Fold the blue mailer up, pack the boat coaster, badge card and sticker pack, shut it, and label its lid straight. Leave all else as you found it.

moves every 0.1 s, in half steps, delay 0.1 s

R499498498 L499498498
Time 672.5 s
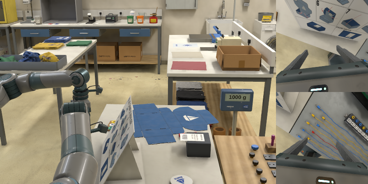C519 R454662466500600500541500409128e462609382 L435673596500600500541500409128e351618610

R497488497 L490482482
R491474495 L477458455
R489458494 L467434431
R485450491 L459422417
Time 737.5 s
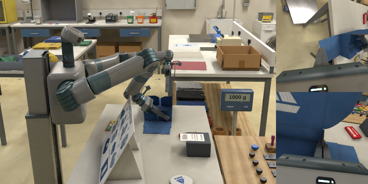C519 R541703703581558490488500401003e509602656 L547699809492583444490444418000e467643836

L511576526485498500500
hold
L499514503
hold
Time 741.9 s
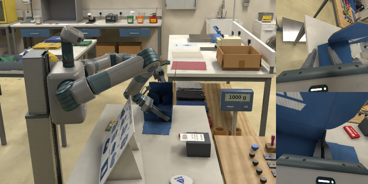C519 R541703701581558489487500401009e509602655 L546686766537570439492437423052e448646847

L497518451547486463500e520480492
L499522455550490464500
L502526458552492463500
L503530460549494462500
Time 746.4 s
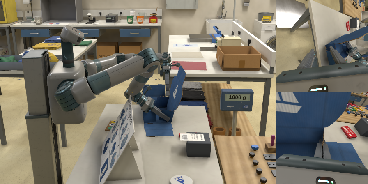C519 R542703700580557484482497402003e509603656 L546691782500573432493432427070e461646839

L498470505503500501500
L496432517504500500500
L485402517518496501500
L470394510535494505500e498424501
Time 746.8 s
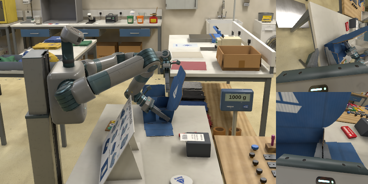C519 R542703700580557484482497402003e509603656 L546685784500574433493433426030e462644839

L455398495551492509500
L447408483560490510500
L452426462562490509500
L460444436561492507500
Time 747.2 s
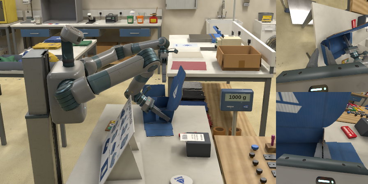C519 R542703700580557484482497402003e509602656 L539669783499589455499455411030e461631839

L472464412558496504500
L482482395553500502500e577434425
L487512395546500500500
L489544407538500502500
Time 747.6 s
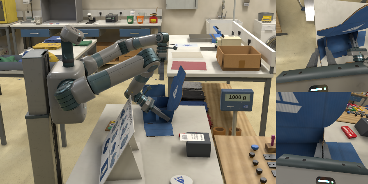C519 R542703700580557484482497402003e509602656 L535664769498599485502485401030e470620831

L493580431529500501500
L493604457
L493622479509502501500
L494626490e513558501
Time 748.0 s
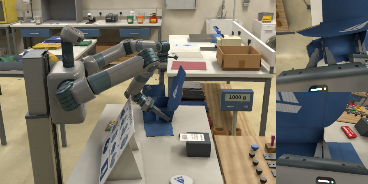C519 R542703700580557484482497402003e509603656 L534677759497600501503501400030e479618821

L493614494e508552503
L495592498
L497560497
hold
